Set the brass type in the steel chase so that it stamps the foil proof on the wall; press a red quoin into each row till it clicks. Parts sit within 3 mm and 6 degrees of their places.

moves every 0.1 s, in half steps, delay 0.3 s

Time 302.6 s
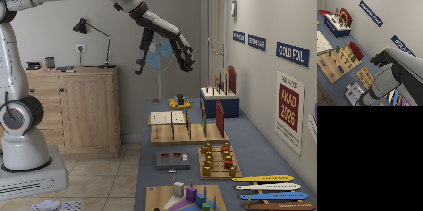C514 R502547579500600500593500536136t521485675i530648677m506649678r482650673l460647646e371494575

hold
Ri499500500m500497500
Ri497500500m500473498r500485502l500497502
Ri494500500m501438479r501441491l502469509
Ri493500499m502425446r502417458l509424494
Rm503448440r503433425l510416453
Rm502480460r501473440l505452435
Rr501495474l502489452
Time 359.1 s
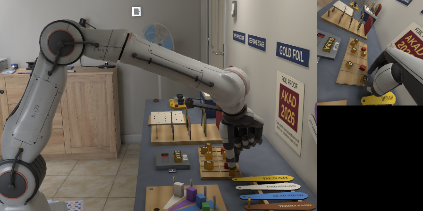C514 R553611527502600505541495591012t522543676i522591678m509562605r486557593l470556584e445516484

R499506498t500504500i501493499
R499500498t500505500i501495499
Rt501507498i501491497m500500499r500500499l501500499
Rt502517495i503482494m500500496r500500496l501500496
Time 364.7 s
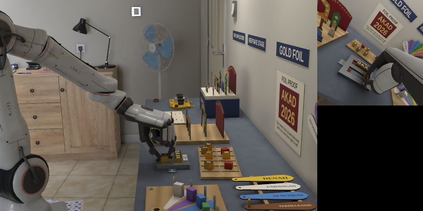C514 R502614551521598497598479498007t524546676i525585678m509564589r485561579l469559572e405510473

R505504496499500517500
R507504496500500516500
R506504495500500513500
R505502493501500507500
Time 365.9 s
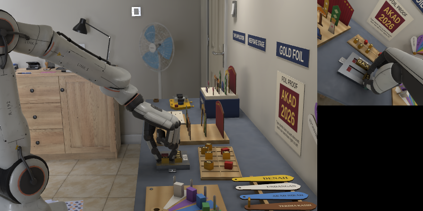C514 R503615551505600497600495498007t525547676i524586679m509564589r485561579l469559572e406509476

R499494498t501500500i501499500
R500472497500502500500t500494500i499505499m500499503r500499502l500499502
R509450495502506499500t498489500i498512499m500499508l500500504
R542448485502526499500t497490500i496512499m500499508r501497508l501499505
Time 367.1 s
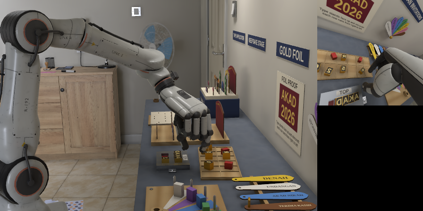C514 R527604542503600497578496437021t522537676i522598678m509561605r486557594l470555584e421510491

Rt500508498i500490498m500500497r500500498l501500498
R499498498t499494501i499504501m500500502r500500502l500500501
Rm500500502l500500501
R499502498t499496501i499503501
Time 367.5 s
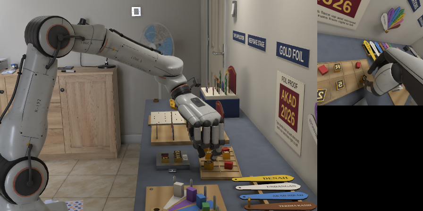C514 R535610539503600496567495425012t522543675i523591677m509562604r486557592l470556584e432514500

R503506500502498499500t500504499i500495499m500501500r500500499
R507512502t500501500i499499500m500500501r499500500
R506518500t500506499i500495499m500500499r500500499l500500499
R503522500t501512498i501489497m500500495r500500496l501500496
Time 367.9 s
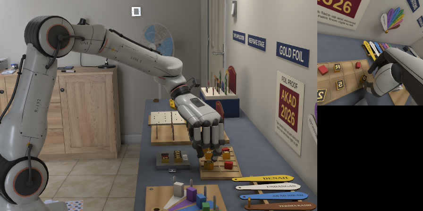C514 R535610539503600496567495426017t521539676i522593678m509562605r486557594l470555585e432514500

R500518497t500501501i501497501m499500500r500500501l501500500
R499512498t500494502i500504502r500500502l500500502
R499512498t501500500i501500500m500500502r500500501l500500501
Rt501507499i500493498m501500498r500501497l500501498
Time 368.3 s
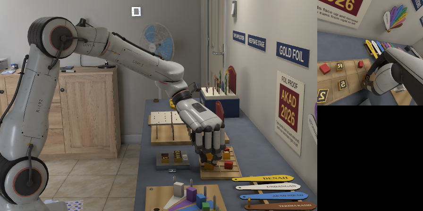C514 R537614540504600496567495426005t521547675i522586676m509562602r486557591l470556582e434515501

Rt500509498i500492498m501500496r500500496l501501497
Rt500508498i500493498m500500496r500501496l501501497
Rt500508498i501492498m500501496r500501497l500500497
Rt501509498i501491498r500501497
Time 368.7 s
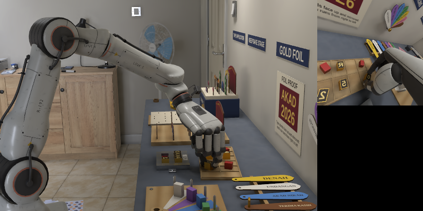C514 R537616540504600496567495426007t522546676i523587677m509561603r486557591l470556583e434515501

R499494498t501510497i501490497m500500497l500500498
R499490498t501512497i502489497r500501498
R499480498t501513496i502488496m500500498l501501498
R499474498t501514496i502487496m500500498r499501498
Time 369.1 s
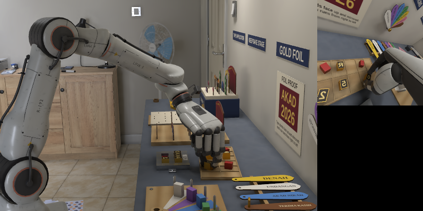C514 R537616540504600496567495426007t521546676i522586678m509562598r486558587l469556579e434515501

R499468498
R500466497t501516496i502485496m500500498l500500499
R499476496t501517495i502484495r500500499
Rt502518495i503483494m500500498r500500498l500500499
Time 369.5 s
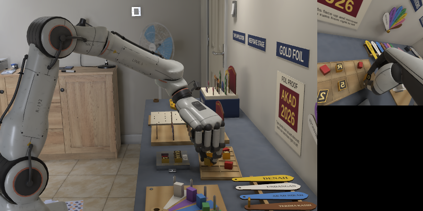C514 R536612540504600496567495426007t521546676i522586677m509562596r486559585l470557577e433515500

Ri503482494r500501498l501501499
Rt502520494i503481493l501501499
R496494501500498500500
R482478507500492500500t502522493i503480493m500501498r500501498l500500499
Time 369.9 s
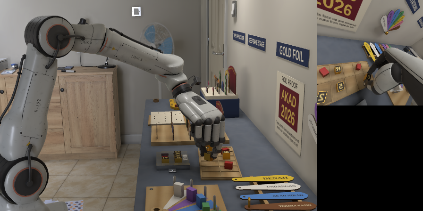C514 R537608539504600496567495426006t521547676i523586678m509563594r486559584l469558576e432514499

R466464516499484498500t502523493i503479493
R439466528496462493500t502524492i503478492m500501498l500500498
R414476538494440490500i504477492r500500499
R404486542495428488500t503525492i504475491m500500498r500501499l501501499
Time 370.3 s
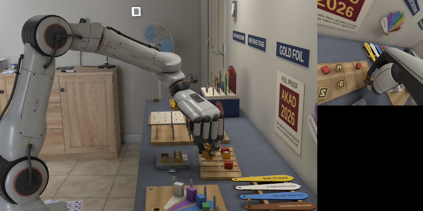C514 R534606541504600496570494429007t521547676i522586677m510563592r486560582l469558575e431513499

R406496540498424488500
R406512540499430490500
R406526540502440490500
R437542527503462495500t503525491r499500499l500500499
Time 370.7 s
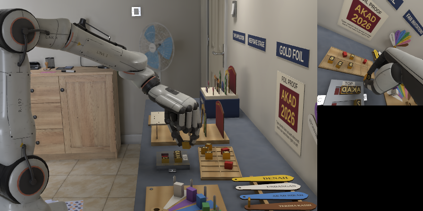C514 R517601549514599496593485467006t521547676i522586678m510564590r486561581l469559573e414509486

R474548509503484500500
R496536501
hold
hold
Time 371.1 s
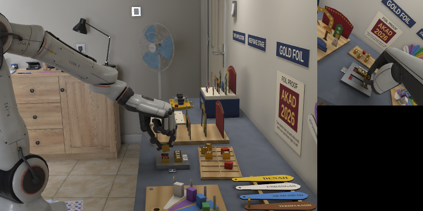C514 R502608557521598502598479502006t521547676i522586678m510564590r486561580l469559573e404510471

hold
hold
R500504497499504498500
R500510497497506500500
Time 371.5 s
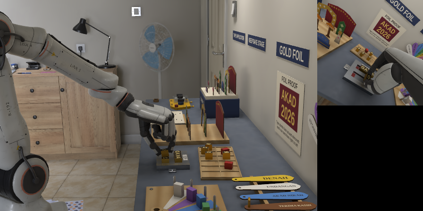C514 R502611557520598502598480503006t521547676i522586678m510564590r485561580l469559572e404510472

R499512498497502500500
R500510497
R499508496
R499504498
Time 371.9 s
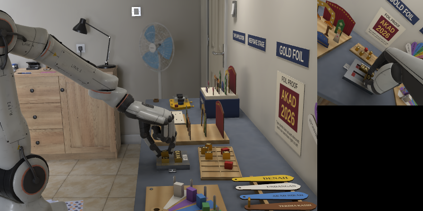C514 R502612557520598501598480501006t521547676i522586678m510564590r485561580l469559572e405510474

R497500500
R496500498
R496500498500500503500
R496500498500500506500
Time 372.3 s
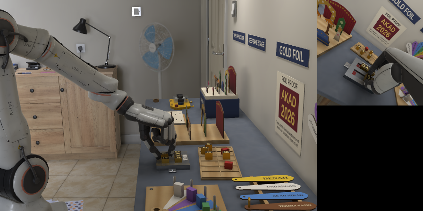C514 R502614557520598500598480501006t521547676i522586678m510564590r485561580l469559572e406509474

R500502497501500510500
R503502497499500514500
R505504496499500517500
R506502495500500516500
